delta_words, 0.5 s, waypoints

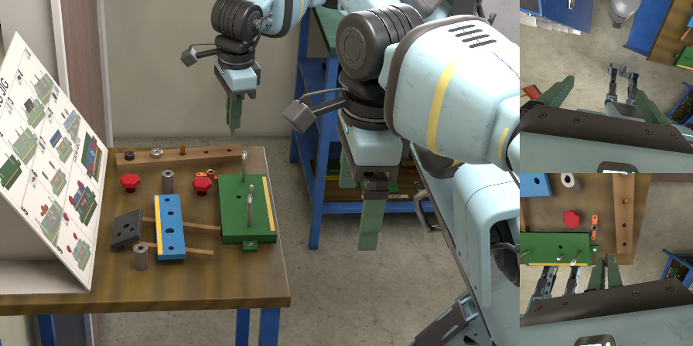R -16 760 1313, -1 100 1, -33 -1 95, 7. L 138 540 744, 0 100 0, -9 0 100, 110. Base. Camera 876, 3 56 83, 100 -5 0

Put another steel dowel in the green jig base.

R right 14 up 11 near 104 cw 12 close 7 L right 0 B500500500
